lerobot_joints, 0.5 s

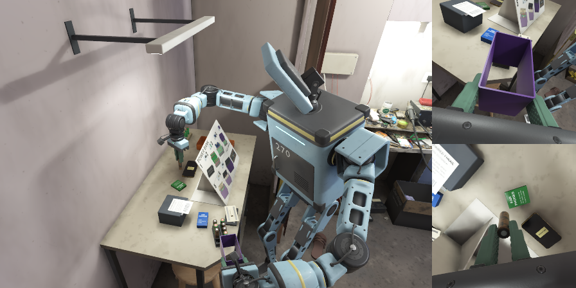R joints 114 57 -100 95 95 -86 21, 496 -348 211, 0 2 -100, 29 -96 -2, 17. L joints 80 38 -71 56 -48 88 -99, 530 207 142, -27 -82 -50, -95 32 -1, 59. Torso joints 487. Base. Camera 833 641 973, -40 -73 -55, -87 49 -1
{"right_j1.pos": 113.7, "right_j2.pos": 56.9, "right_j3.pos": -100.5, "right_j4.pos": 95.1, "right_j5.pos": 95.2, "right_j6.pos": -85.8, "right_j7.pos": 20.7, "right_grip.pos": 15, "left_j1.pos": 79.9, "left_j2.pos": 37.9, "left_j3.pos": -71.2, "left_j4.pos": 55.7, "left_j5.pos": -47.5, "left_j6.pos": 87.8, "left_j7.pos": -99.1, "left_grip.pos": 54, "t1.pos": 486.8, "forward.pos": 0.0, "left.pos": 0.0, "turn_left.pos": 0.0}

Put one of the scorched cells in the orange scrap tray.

{"right_j1.pos": 115.9, "right_j2.pos": 75.8, "right_j3.pos": -101.1, "right_j4.pos": 102.2, "right_j5.pos": 93.0, "right_j6.pos": -88.2, "right_j7.pos": 25.6, "right_grip.pos": 8, "left_j1.pos": 80.0, "left_j2.pos": 37.9, "left_j3.pos": -71.2, "left_j4.pos": 55.6, "left_j5.pos": -47.5, "left_j6.pos": 87.9, "left_j7.pos": -99.2, "left_grip.pos": 45, "t1.pos": 487.2, "forward.pos": 0.1, "left.pos": 0.0, "turn_left.pos": 0.0}
